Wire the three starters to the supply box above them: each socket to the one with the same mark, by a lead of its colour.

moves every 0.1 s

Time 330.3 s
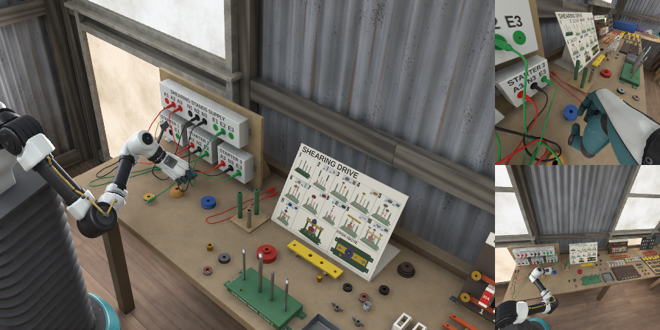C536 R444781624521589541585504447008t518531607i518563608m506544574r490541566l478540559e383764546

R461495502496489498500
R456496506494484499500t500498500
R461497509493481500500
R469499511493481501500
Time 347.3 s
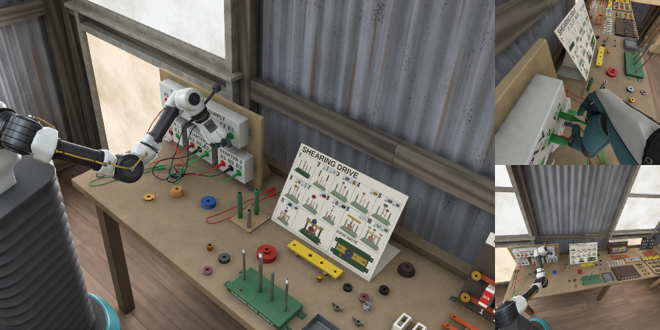C536 R477756642516585551563531429009t517530606i518564608m507544567r490542559l478540554e398748592

R486497488499499498500t501501500i500499500m499500506r500499504l500499503
R484499486497499497500i500499500m499500505r500500504
R482499483496499496500m500499504r500500502l500500502
R480500482496499495500m500500502r500500502l501499502
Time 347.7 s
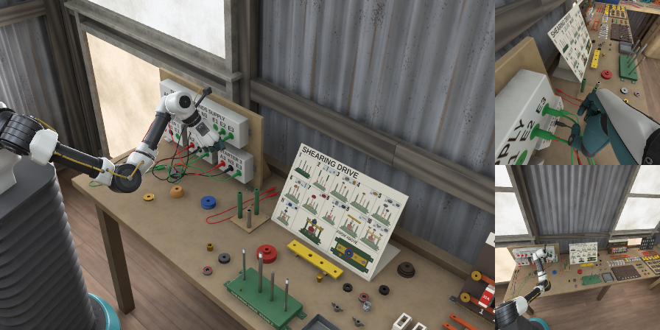C536 R470756636520586548565525428008t518531606i518564608m506543573r490541564l478539557e398752583

R480501482496498495500l501499502
R480503482496498495500r500500502l501500502
R480504483496499495500t499494500i499506500r500499501
R481505484496499496500t498487501i498513499r500499501
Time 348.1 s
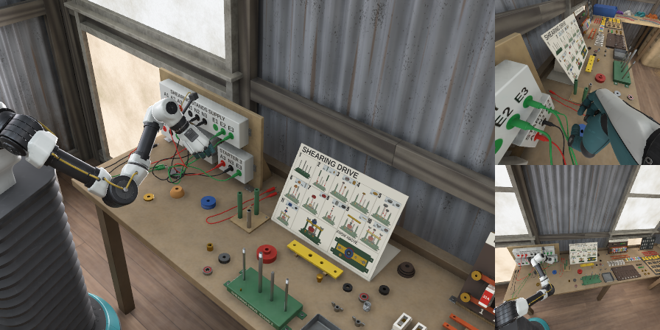C536 R464758630525586544568517429010t517530606i517565608m506544574r490541566l479539559e396755570

R482507484496500497500
R483508485497500497500t499492500
R484509486497500497500i500502500
R484509486497500497500
